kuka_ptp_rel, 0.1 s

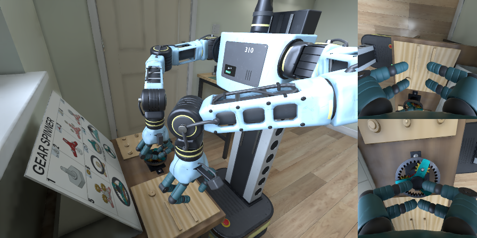R joints 84 5 -103 72 88 -75 -108, 483 30 46, 0 0 -100, -100 7 0, 15, tips 19 -15 109, 19 16 109, -19 8 105, -19 -8 105. L joints 98 49 -113 96 97 -76 -129, 476 238 87, -8 -1 -100, 99 12 -8, 29, tips 19 23 109, 19 -22 109, -19 -22 109, -19 23 109. Torso joints 602. Base. Camera 650 480 449, -44 -77 -46, -88 48 3

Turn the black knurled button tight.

R: PTP_REL {A1 -0.01, A2 0.03, A3 0.14, A4 -0.78, A5 0.13, A6 -0.05, A7 11.99}
R: GRIP(0.0)
L: PTP_REL {A1 0.06, A2 0.02, A3 0.03, A4 0.01, A5 0.05, A6 -0.07, A7 -0.01}
